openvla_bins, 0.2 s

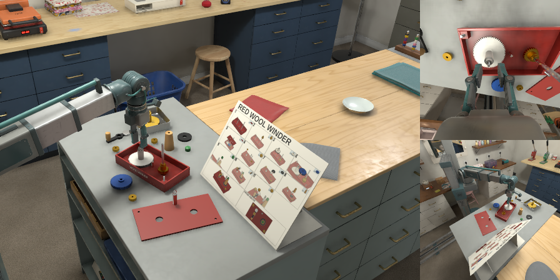R -252 4 1561, -3 83 56, 79 37 -49, 32. Base. Camera 986, 4 -83 -56

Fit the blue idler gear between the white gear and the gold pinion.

118 143 108 128 131 130 83 128 128 128
